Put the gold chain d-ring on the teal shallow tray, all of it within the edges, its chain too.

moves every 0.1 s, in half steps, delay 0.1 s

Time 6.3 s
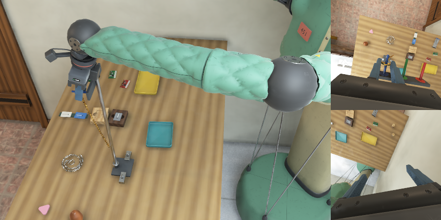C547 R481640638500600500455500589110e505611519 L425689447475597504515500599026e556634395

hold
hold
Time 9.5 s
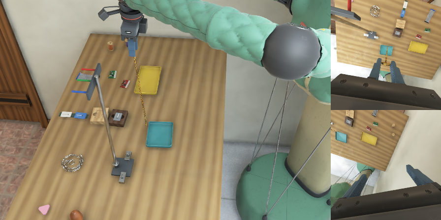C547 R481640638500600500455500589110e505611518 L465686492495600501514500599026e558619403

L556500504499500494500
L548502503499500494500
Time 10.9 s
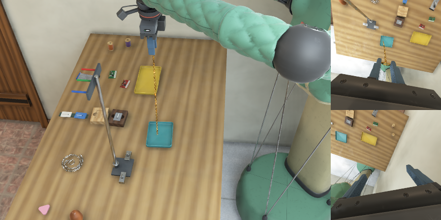C547 R481640638500600500455500589110e505611518 L477686493500600500514500599026e561618399

hold
hold
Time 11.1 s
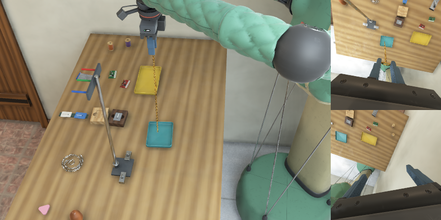C547 R481640638500600500455500589110e505611518 L477686493500600500514500599026e561618400

hold
hold
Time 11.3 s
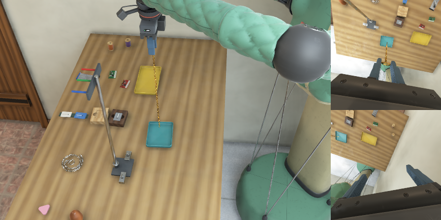C547 R481640638500600500455500589110e505611518 L477686493500600500514500599026e561618400

hold
hold
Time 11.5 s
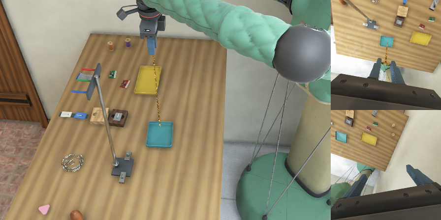C547 R481640638500600500455500589110e505611518 L477686493500600500514500599026e561618400

hold
hold
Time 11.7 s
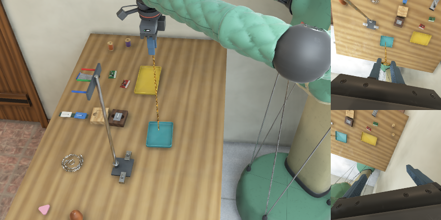C547 R481640638500600500455500589110e505611518 L477686493500600500514500599026e561618399

hold
hold
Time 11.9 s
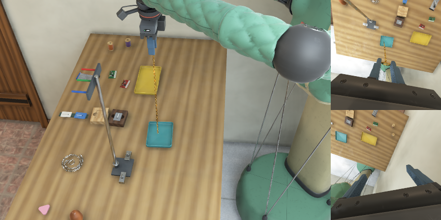C547 R481640638500600500455500589110e505611518 L477686493500600500514500599026e561618399

hold
hold
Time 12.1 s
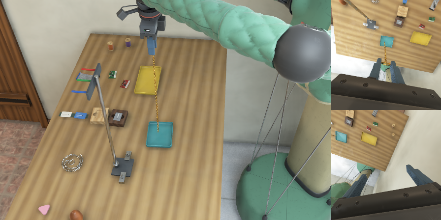C547 R481640638500600500455500589110e505611518 L477686493500600500514500599026e561618399

hold
hold
